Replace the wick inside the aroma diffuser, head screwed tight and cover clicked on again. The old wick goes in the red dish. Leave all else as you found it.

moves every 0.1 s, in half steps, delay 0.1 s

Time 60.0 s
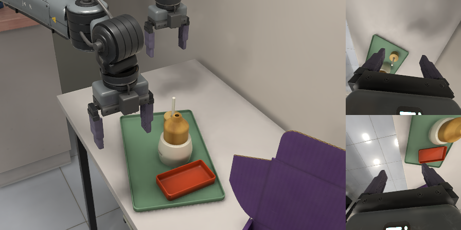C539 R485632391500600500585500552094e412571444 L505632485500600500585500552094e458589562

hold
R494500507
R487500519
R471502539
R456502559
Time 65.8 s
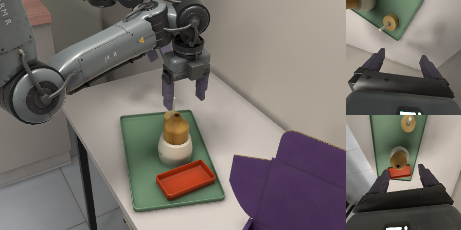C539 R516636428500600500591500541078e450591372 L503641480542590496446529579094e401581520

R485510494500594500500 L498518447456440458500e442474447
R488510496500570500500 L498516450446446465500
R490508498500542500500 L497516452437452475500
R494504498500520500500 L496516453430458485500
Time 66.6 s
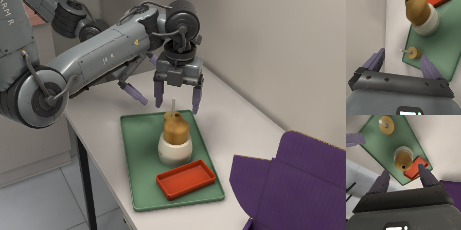C539 R513638427500600500597500476078e452591368 L501648458578557474438573471094e385574504

L494514457421474501500
L493514454419478505500
L493518454421480506500
L490522447425486506500
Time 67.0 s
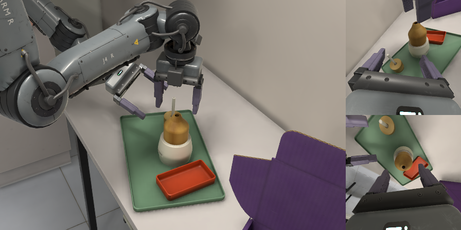C539 R513638427500600500597500476078e452591368 L499651448584537460447538424094e387575499

R500500500 L490524444434490508500
L490522454458494505500
L494516467482498502500
L497510483494500501500
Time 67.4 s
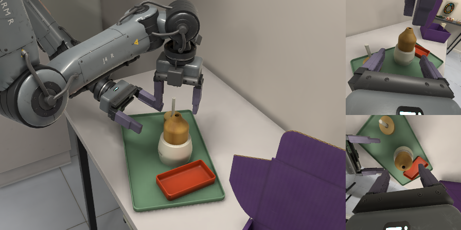C539 R513638427500600500597500476078e452591368 L497656437586523454452501412094e393579492

hold
hold
hold
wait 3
R500512500500496500500 L506504495
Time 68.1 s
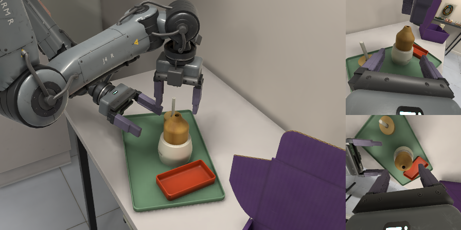C539 R513638427500600500597500476078e452591368 L497657436586523453452500412094e395580491

R500528500500490500500 L518510488
R502546501500476500500 L534518480
R502558501500464500500 L547522474
R501558498500468500500 L552520470
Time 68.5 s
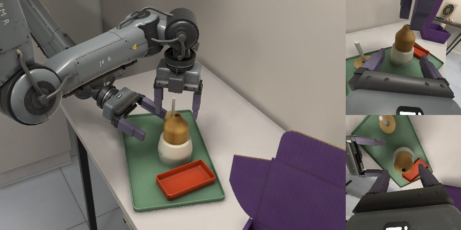C539 R513645427500600500599500486078e448592372 L501660433586523454452500412094e399582489

R499550497500480500500 L552518470
R500536500 L544512475
R500526500 L534508482
R500514500 L525508485
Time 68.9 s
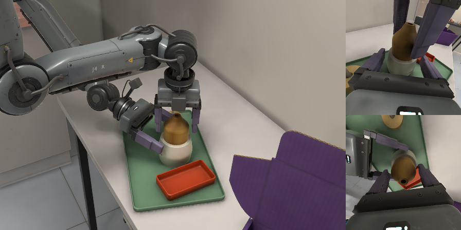C539 R513656427499600500600501502078e441592380 L512663427586522454452500412094e411587485

R500504500500500500473 L520506489500500500477
L512502494
hold
R499500502
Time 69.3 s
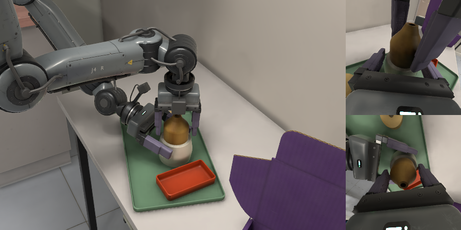C539 R513657427500600500600500502078e441592381 L517664424586522454452500412094e415588483

hold
R500500500
hold
hold
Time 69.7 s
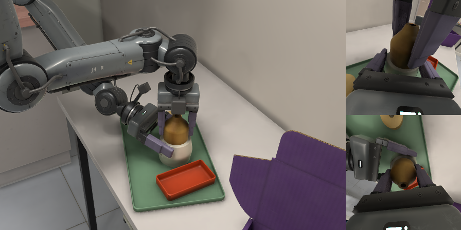C539 R513657427499600500600501502062e441592381 L517664424586522454452500412084e415588483

hold
hold
hold
Re494502488
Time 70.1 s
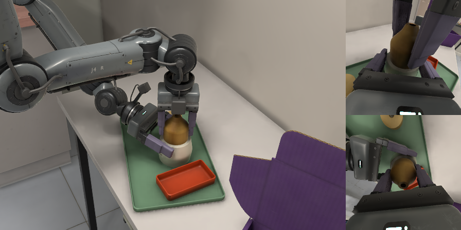C539 R513657427499600500600501502062e441592381 L517664424586522454452500412084e415588483

hold
Re492502487
hold
R500498500
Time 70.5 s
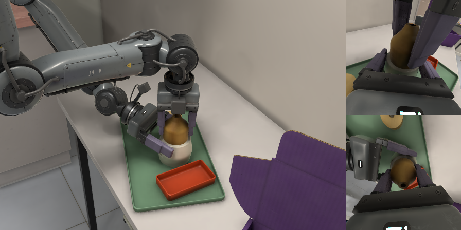C539 R513657427499600500600501502062e439593379 L517664424586522454452500412084e415588483

R500490500 L499502502
R500482500 L499504502
R502474501 L499508502
R500468500
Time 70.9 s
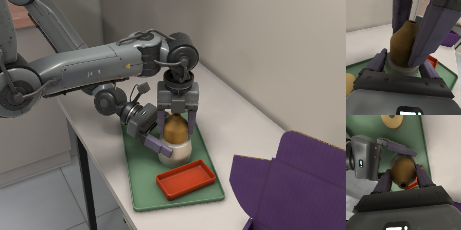C539 R513656427500600500600500502062e439593378 L516664424586522453452500412084e415588483

R500450500e504500481
R508442498e511500484
R527452497e524498500
R549474500
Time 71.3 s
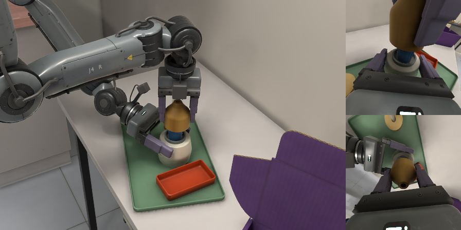C539 R513646427500600500600500502062e441592374 L516664424586522453452500412084e415588483

R573502500
R586526499 L502504501
R589540498 L502502501
R586550499
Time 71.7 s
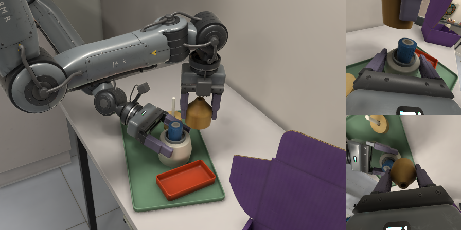C539 R528645427499600500600501502062e451591382 L516664424586522453452500412084e415588483

R582560498
R572570499499500497500
R556580497e558474526
R537582499e555476512
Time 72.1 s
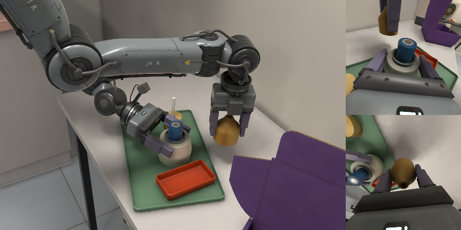C539 R546658426499600500600501502062e465586392 L516664424586522453452500412084e415588483

R519568501e541482504
R506550499
R501534498
R500520500501500498516
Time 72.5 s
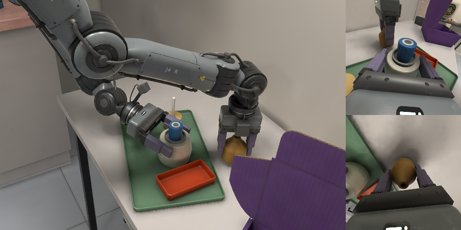C539 R551673426500600500600500502062e475582394 L516664424586522453452500412084e415588483

hold
hold
hold
hold
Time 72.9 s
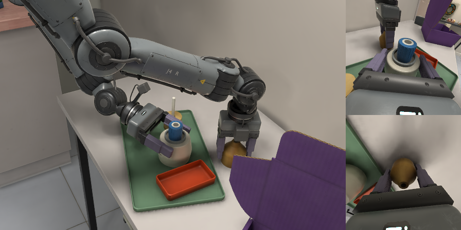C539 R551676426500600500600500502072e476581395 L516664424586522453452500412084e415588483

hold
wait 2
R501488498
R501472498
R500454500
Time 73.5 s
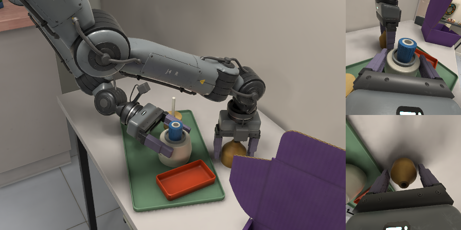C539 R551675426500600500600500502078e475582395 L516664424586522453452500412084e415588483

R497440501499504502470
R486440500499518502500
R471444499500536500500
R447448502500556500500
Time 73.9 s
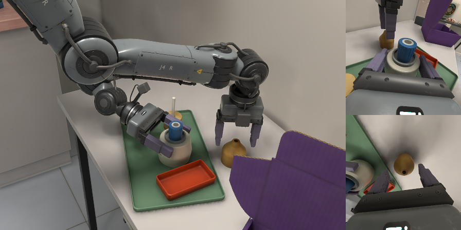C539 R550663426500600500600500496071e469585393 L516664424586522453452500412084e415588483

R428450501500568500500
R417452501500568500500
R411456502499564502500
R408464502499570502500
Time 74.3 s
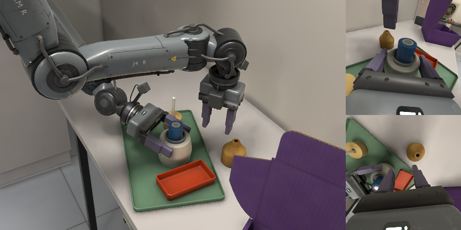C539 R536651426501600500588500452048e456590387 L516664424586522453452500412084e415588483

R410474501501578503500
R424496501501582503500e469504457
R446518501500576500500e478502480
R468540500500548500500e483502515
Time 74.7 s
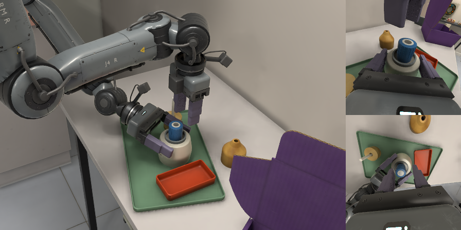C539 R517646427500600500547500412048e448592376 L516664424586522453452500412084e415588483

R488554499499520502500e476500544
R497548501499506502500e478500546
R500532500500502500475e484500530
R501514498e493500514
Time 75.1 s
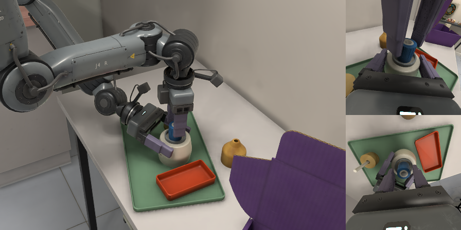C539 R513655427500600500526501403048e443592382 L516664424586522453452500412084e415588483

R501504498
R500500500
hold
hold
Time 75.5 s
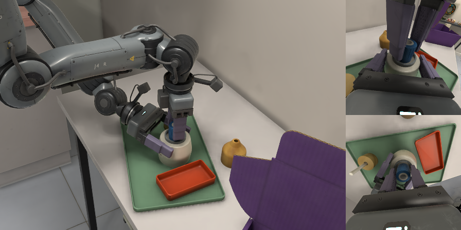C539 R513657427500600501525501403034e442592384 L516664424586522453452500412084e415588483

hold
hold
R500500500500474500500
R500500500500444500500
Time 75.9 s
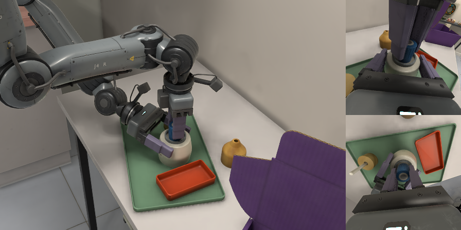C539 R513657427500600500528500404033e442592384 L516664424586522453452500412084e415588483

R500500500500420500500
R500500500500404500500
R500500500500400500500
R500498500498400499500
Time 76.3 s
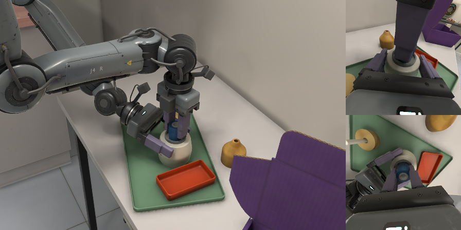C539 R513657427500600500580501440033e440592381 L516664424586522454452500412084e415588483

R500498500500400500500
R500500500500398500500
R500500500500398500500
R500500500500400500500
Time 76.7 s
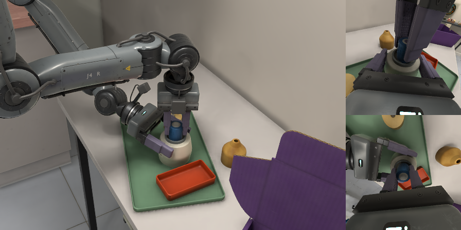C539 R513657427500600500599500514033e439593378 L516664424586522454452500412084e415588483

R500500500500400500500
R500500500500400500500
R500498500501398498500
R500500500500398500500
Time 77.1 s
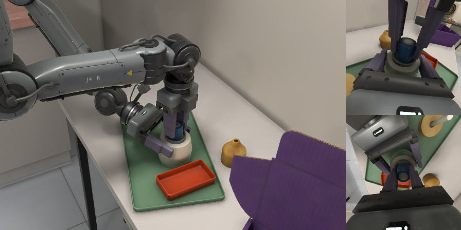C539 R513657427500600500561500580033e438593376 L516664424586522454452500412084e415588483

R502500501500400500500
R502500501500400500500
R502500501500400500500
R502500501501400498500
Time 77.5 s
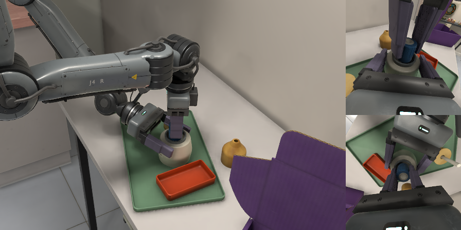C539 R513657427500600499486500599033e439593376 L516664424586522454452500412084e415588483

R502500501500400500500e519498504
R502500501500400500500
R501500503500398500500
R499500502500398500500
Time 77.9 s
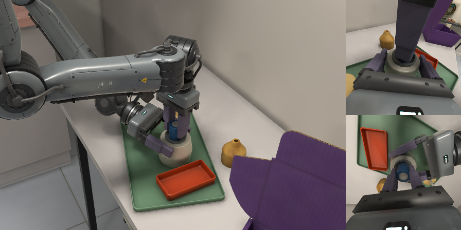C539 R513657427500600500421500561033e442592377 L517664424586522454452500412084e415588483

R499500502502400501500
R499500502500400500500e535496502
R499500502500398500500e529496501
R499500502500398500500e513496502
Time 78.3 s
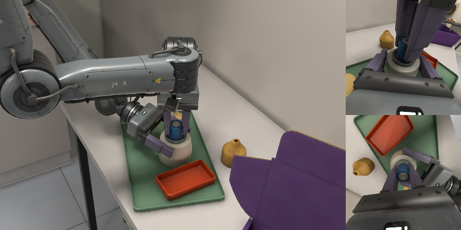C539 R513657427500600500401500487033e448592377 L516664424586522454452500412084e415588483

R499500502500400500500e504498501
R499500502500400500500e499500504
R499500502500398500500e498500503
R497500501500398500500e498500503
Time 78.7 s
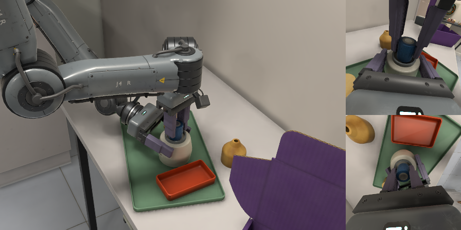C539 R513657427500600500447500415033e450592377 L516664424586522454452500412084e415588483

R497500501500400500500e501498503
R497500501500398500500e498498503
R497500501500398500500e495500504
R497500501500402500511e495500504
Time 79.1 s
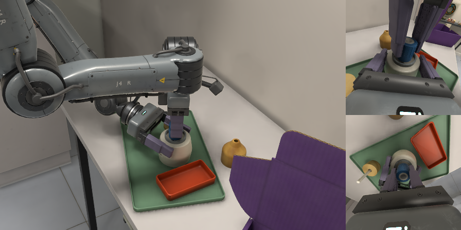C539 R513657427500600500513500401033e450592377 L516664424586522453452500412084e415588483

R498500499500420500500e496500502
R498500499500444500500
R498500499500470500500
L500500500
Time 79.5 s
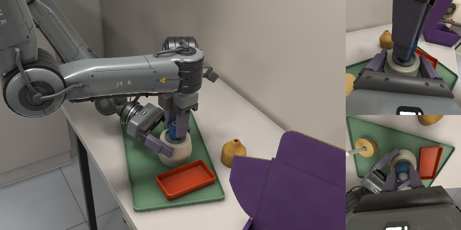C539 R513656427500600500562500421033e450592378 L516664424586522453452500412084e415588483

hold
hold
R500500500
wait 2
R500500500500526500500
R500500500500554500500
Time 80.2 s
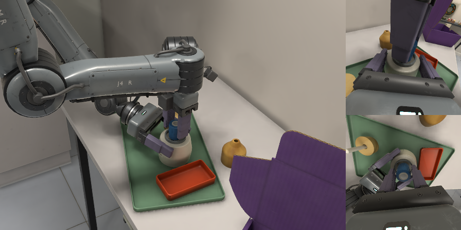C539 R513656427500600500563500422044e451592378 L516664424586522453452500412084e415588483

R500500500500578500500
R502500501500594500500
R500500500500600500500
R500498500500600500500
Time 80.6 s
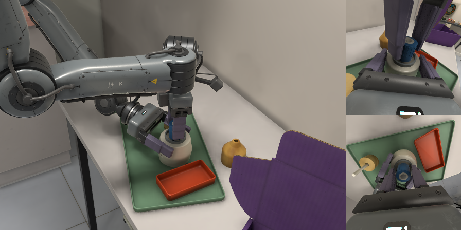C539 R513657427500600500511500401044e446592378 L516664424586522453452500412084e415588483

R498500499500600500500
R500500500498600499500
R500500500498600499500
R503500499500600500500
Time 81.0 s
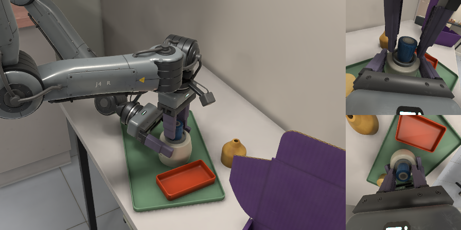C539 R512656427500600500438500422044e441593377 L516664424586522454452500412084e415588483

R500500500500602500500
R500500500500600500500
R500500500500600500500
R500500500500602500500
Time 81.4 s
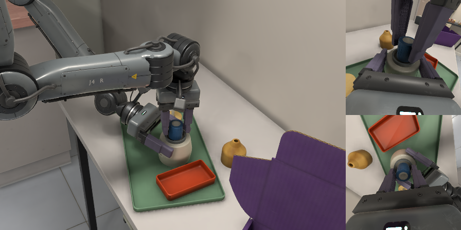C539 R513656427500600500401500488044e438593377 L516664424586522453452500412084e415588483

R500500500500600500500
R501500498498600499500
R500500500498602499500
R500500500500602500500
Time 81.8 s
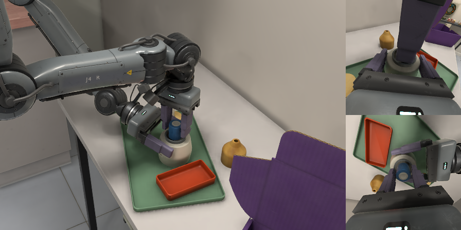C539 R513656427500600500421500562044e438593376 L516664424586522454452500412084e415588483

R500500500500600500500
R500500500500600500500
R500500500500600500500e511498515
R500500500500600500500
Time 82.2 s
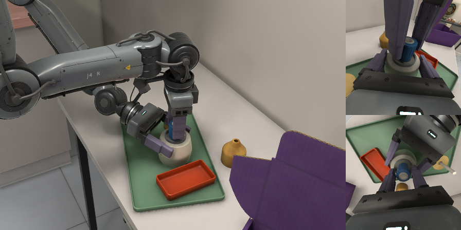C539 R513656427500600500498500600044e439593379 L516664424586522454452500412084e415588483

R500500500500600500500
R500500500500602500500
R500500500500600500500
R500500500500600500500
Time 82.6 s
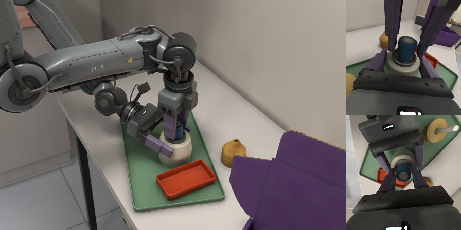C539 R513656427500600500562500579044e441592382 L516664424586522454452500412084e415588483

R500500500499600502500
R500500500499600502500e515498517
R500500500498602499500e505500503
R500500500498600499500e499500497
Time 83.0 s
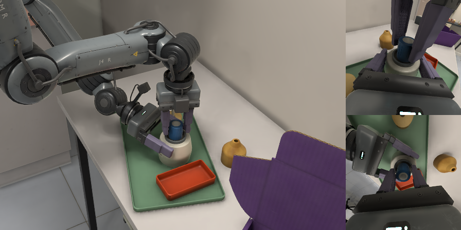C539 R513656427500600500599500512044e444592387 L516664424586522453452500412084e415588483

R500500500500600500500e499500502
R500500500500602500500e499500502
R500500500500602500500e498500499
R500500500500598500479e498500499
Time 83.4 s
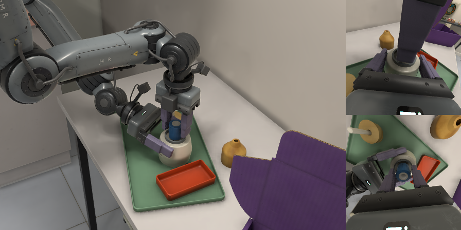C539 R513656427500600500579500439044e444592387 L516664424586522453452500412084e415588483

R500500500500580500500e501502503
R500500500500558500500e501502503
R500500500500530500500
hold
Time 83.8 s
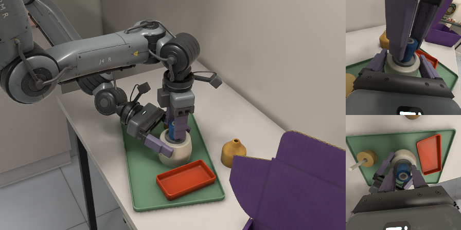C539 R513656427500600500529500404036e444592387 L516664424586522453452500412084e415588483

hold
hold
hold
R500500500500474500500
R500500500500444500500
